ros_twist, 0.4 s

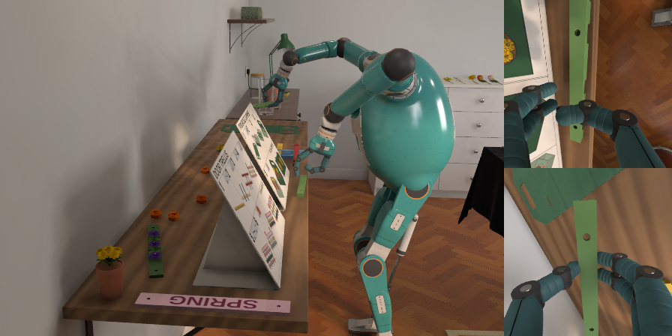R 512 -398 172, 42 -13 -90, -81 39 -44, 16, tips 0 -17 144, 12 17 146, -12 16 146. L 321 366 43, 31 -2 -95, -95 4 -31, 8, tips 0 -21 113, 12 -46 146, -12 -46 146. Base. Camera 365 2224 582, 8 -96 -27, -100 -9 1

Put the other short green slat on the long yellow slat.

right_twist: {linear: {x: 0.000, y: 0.000, z: 0.000}, angular: {x: 0.00, y: 0.00, z: 0.00}}
right_gripper: {position: 0.001}
right_thumb: {thumb_x: 0.000, thumb_y: 0.000, thumb_z: 0.000}
right_index: {index_x: 0.000, index_y: 0.000, index_z: 0.000}
right_middle: {middle_x: 0.000, middle_y: 0.000, middle_z: 0.000}
left_twist: {linear: {x: 0.028, y: -0.043, z: 0.080}, angular: {x: 0.03, y: 0.36, z: -0.01}}
left_gripper: {position: 0.036}
left_thumb: {thumb_x: 0.000, thumb_y: 0.118, thumb_z: 0.080}
left_index: {index_x: 0.000, index_y: 0.045, index_z: 0.000}
left_middle: {middle_x: 0.000, middle_y: 0.048, middle_z: 0.000}
cmd_vel: {linear: {x: 0.000, y: 0.000}, angular: {z: 0.000}}
